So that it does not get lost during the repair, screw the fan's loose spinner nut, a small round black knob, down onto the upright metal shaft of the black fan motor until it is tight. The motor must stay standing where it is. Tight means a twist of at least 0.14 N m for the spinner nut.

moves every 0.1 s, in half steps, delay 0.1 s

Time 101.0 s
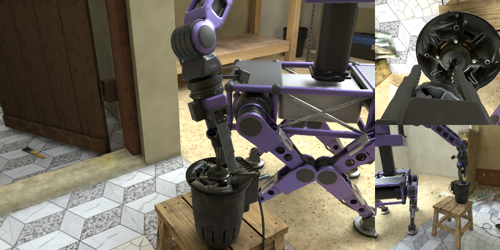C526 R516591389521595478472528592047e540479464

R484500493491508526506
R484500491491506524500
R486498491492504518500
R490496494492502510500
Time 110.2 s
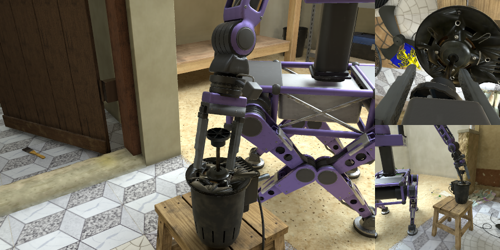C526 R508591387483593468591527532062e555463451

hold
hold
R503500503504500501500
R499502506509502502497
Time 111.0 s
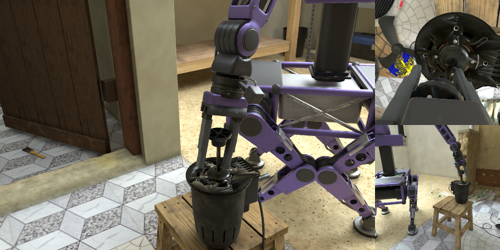C526 R508592389480596479591526533047e561465447

R491500516523506513500
R496500509514504509500
R497500505507502505500
R497500505505502503500
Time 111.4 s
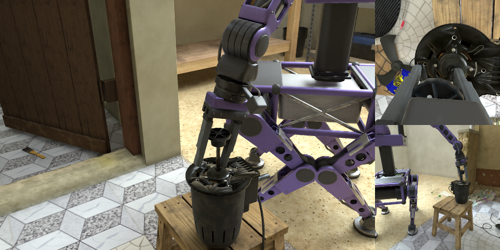C526 R507592391474596492591527532046e570472443

R497500505505502503500
R499500504505500503500
R498500502503500503500
hold
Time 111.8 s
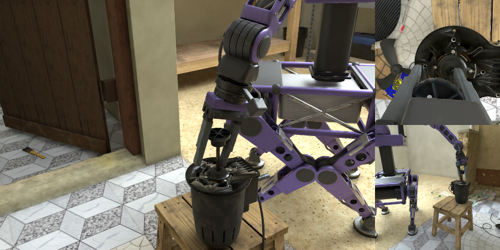C526 R507592392473596496591527533046e571473442

R502500500500490500515
R505500497497472497500
R510500490492450491500
R514502487492428490500
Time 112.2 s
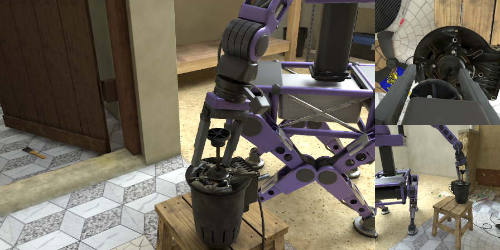C526 R508592391478597489583525549061e567469444

R517500486491416488500
R519498486491414486500
R518496490491412486500
R517496494493412485500
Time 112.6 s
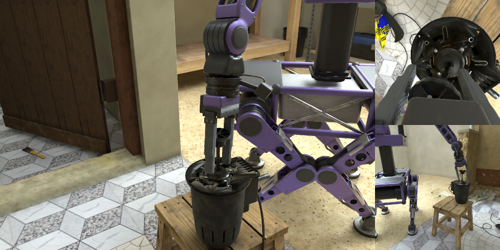C526 R512592388500597475540523589061e549467455

R519498502493412485500
R519498504494412483500
R516498507495424485500
R512500508498446490500
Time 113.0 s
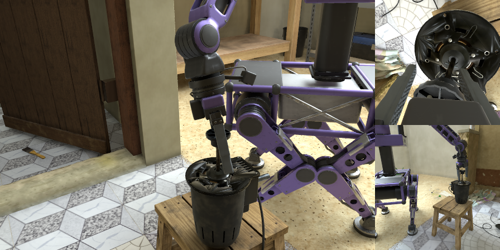C526 R515591389524595478489526596061e543477461

R508500507499464494500
R507500505499480496500
hold
R500500500
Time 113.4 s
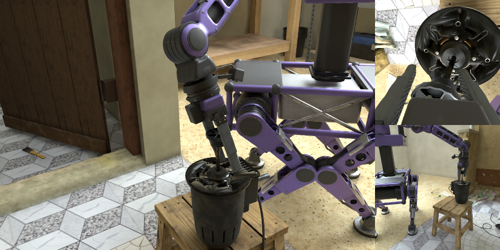C526 R517591390532593483468528590061e547493462

hold
hold
R500500500500500500483
R500500500
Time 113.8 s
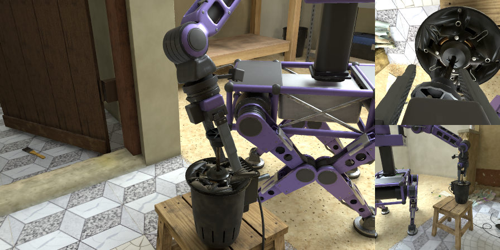C526 R517591390532593483468528591059e547493462

hold
hold
hold
R495502497499502504500
R493502495496502509500
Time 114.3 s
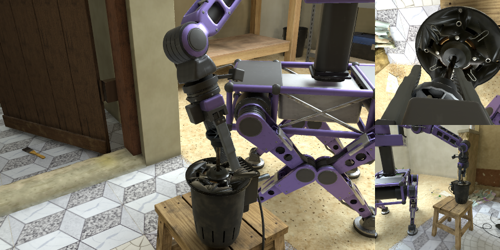C526 R517591390532593483468528590046e547494462

R491502496493504516500
R489502494492506522497
R486500493491508524500
R486498493489508525500
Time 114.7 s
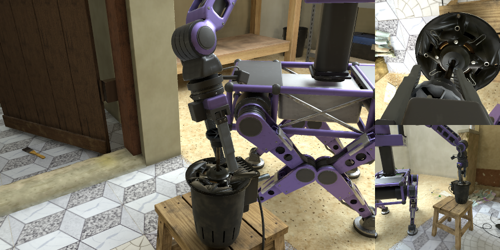C526 R515592389522595479468527591047e543480461

R488498492490504521500
R492496493492502512500
R495496495495502507500
R495496495495502505500
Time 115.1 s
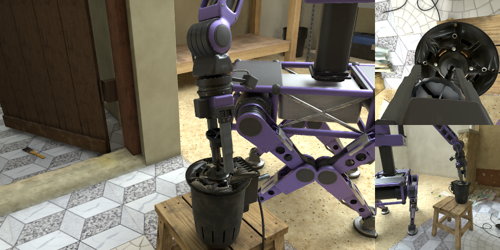C526 R513592389509596475468527591047e543471460

R495496495495500505500
R495496495495500505500
hold
R497496497496502501515
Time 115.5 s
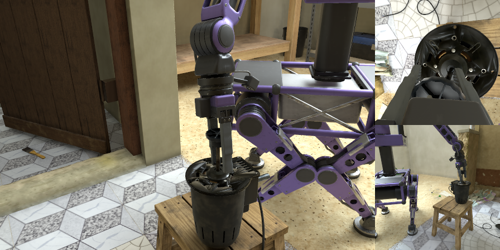C526 R513592389506596474468527591047e544469459

R495496497498516500500
R495502503503532497500
R497502503504552491500
R497502503505570487500
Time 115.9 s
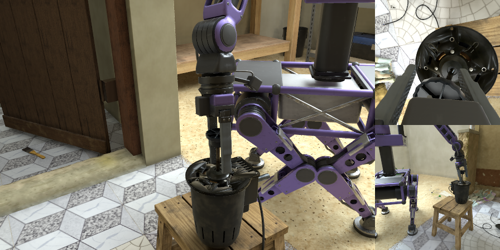C526 R512592388502597474484526595062e546468457

R496502501503580485500
R498502498499580484500
R498500498495580485500
R495498497491580488500
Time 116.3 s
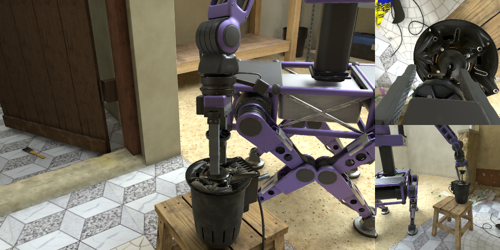C526 R511592388499597475535524590062e549467454

R493498495488580490500
R491498496486578493500
R491498496487564497500
R491498498490548500500
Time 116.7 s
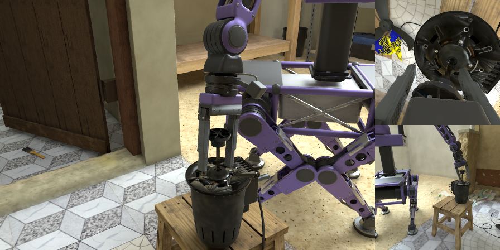C526 R509591388490595470582525552062e554464451

R496500501494526499500
R500500500498508500500
hold
hold
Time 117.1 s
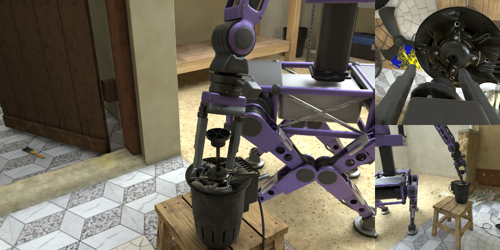C526 R508591387483593468591527531062e556463450

R500500500500500500483
hold
hold
hold
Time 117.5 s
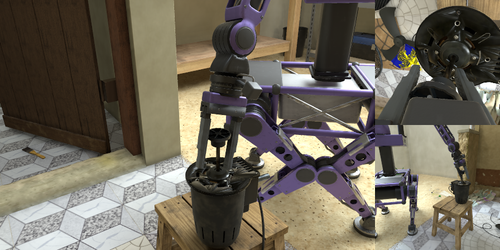C526 R508591387482593468591528531047e556463450

hold
R501502504504500501497
R499502506511502504500
R498504511517506504500
R497504513522508508500
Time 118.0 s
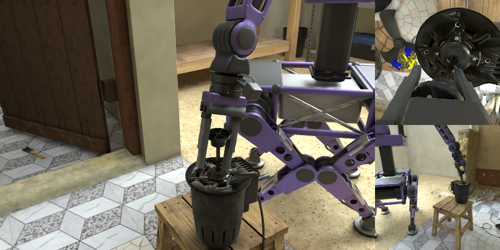C526 R508591388481595473591527531047e562465446

R493502516524508509500
R491502516525506513500
R493500514519504510500
R496500509511502506500
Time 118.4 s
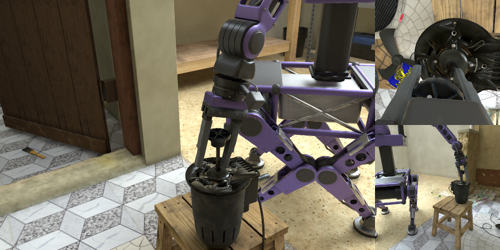C526 R507592390476596488591526531047e570471443

R497500505507502505500
R499500504505502503500
R499500504505502503500
R498500502505500503500
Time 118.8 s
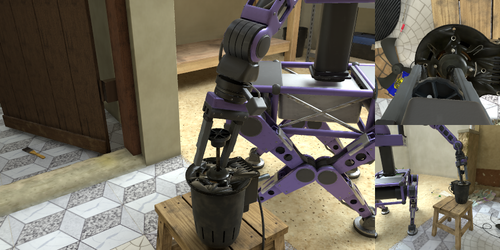C526 R507592391474596494591527531046e573474442

R498500502
R500500502500498502516
R502500498498484498500
R507500492494464493500
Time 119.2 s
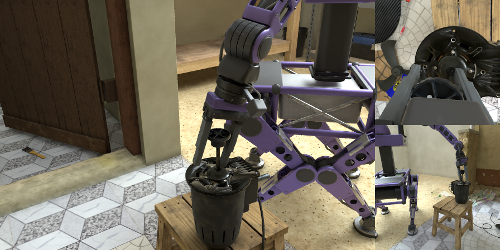C526 R507592392473596496591527532056e573474442

R510502490494442489500
R515502486491424488500
R517498486491414486500
R518496488491412486500
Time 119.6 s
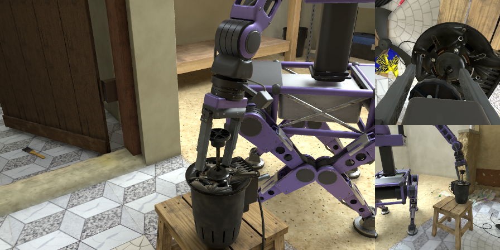C526 R509592390484597483573523564062e562468446

R519496492491412486500
R520498498491412486500
R519498502493414485500
R517498504495416485500
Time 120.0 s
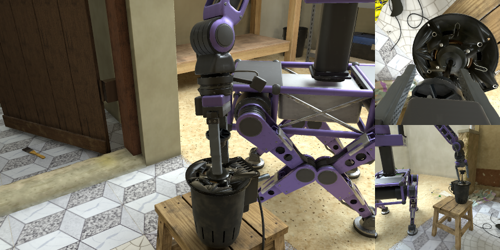C526 R513592388509596474522524595062e547470457

R514500507495430487500
R512500508498450490500
R508500507499472494500
hold
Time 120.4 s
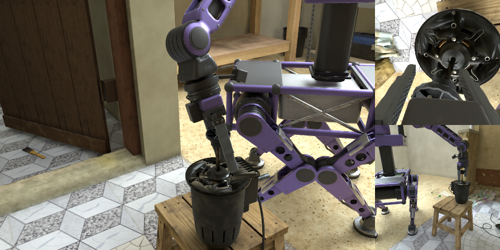C526 R517591390531593482472527592062e546491462

R500500500500498500500
hold
hold
R500500500500500500482
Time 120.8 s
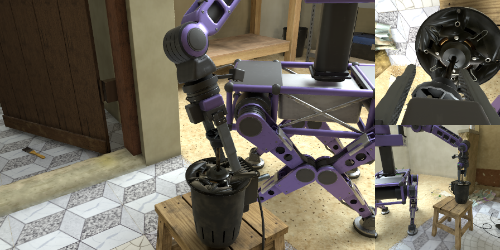C526 R517591390532593482470528591062e547492462

hold
hold
hold
hold
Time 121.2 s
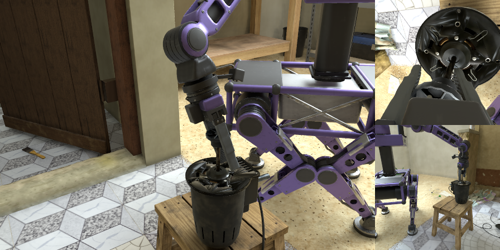C526 R517591390532593482470528591047e547492462

R498502498498502502500
R495502497498502509500
R491502496495504515500
R489502496492506520500
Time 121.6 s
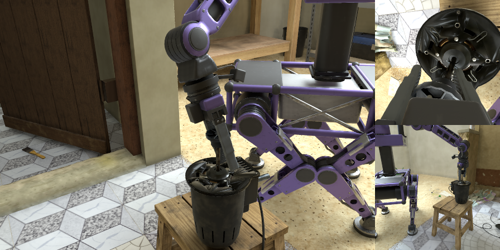C526 R516591389529594481470528591047e546487461

R486500493491508524497
R484500493491508526500
R487498495492504520500
R491498496495502513500
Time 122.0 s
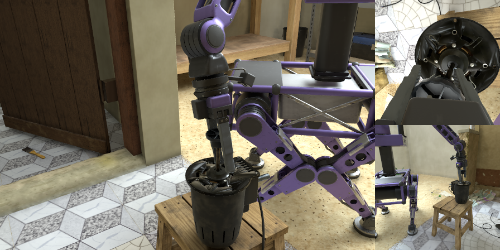C526 R514592389513596476471527592047e544473459

R495496497495502507500
R497496497
R497496497497500505500
R497496497497500505500
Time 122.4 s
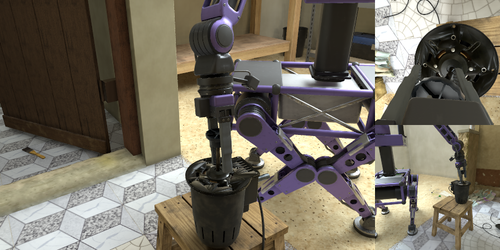C526 R513592389506596474470527592047e545469458

R497496497497502503500
R497496497496502501515
R496496499498512500500
R495500503503528497500
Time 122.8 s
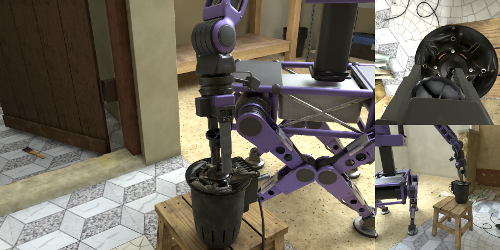C526 R512592388504596473471527592054e545468458

R497504503507550492500
R498504502505568487500
R498502502503578485500
R498500500499580484500
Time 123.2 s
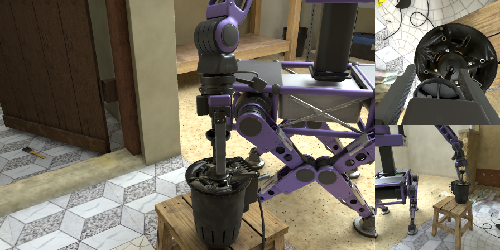C526 R511592388500597475505525597062e549468455

R498500498495582485500
R493500497491582488500
R493498495488580490500
R491498496486580493500
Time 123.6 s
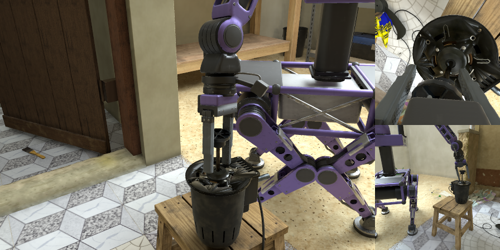C526 R510592388494596472568524569062e554465451

R491498496487568497500
R491498498490552500500
R494498499494530501500
hold
